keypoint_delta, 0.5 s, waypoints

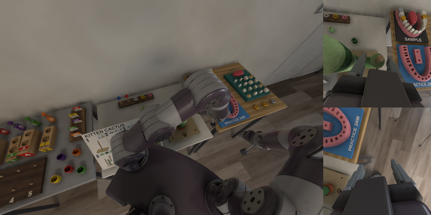R 491 670 220, 31 90 30, 71 -1 -70, 78. L 231 627 423, -12 73 67, 98 -1 19, 60. Base. Head 25 57. Camera 888, 0 84 55, 100 0 0

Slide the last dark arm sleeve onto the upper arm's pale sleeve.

R500500500 L500457467515496500514500508 B500500500
